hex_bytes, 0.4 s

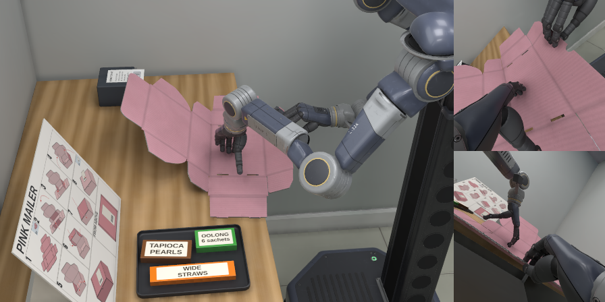R 174 1055 1460, -76 64 -9, -64 -77 -6, 0, tips 16 41 124, 22 54 124, 3 54 124, -12 53 120, -27 53 108. L 31 1055 1330, -3 97 -26, 13 -25 -96, 96, tips 15 26 115, 21 -119 116, 5 -115 116, -12 -121 113, -28 -117 92. Base. Camera 1080, 0 61 79, 100 -1 0

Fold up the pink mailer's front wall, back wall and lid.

7EC9317ECB7280580EFFF80080080080080080080080080080080080080080080080580180A7F07F180F0008008008008008008007F47C47F9800800800800800800800800800
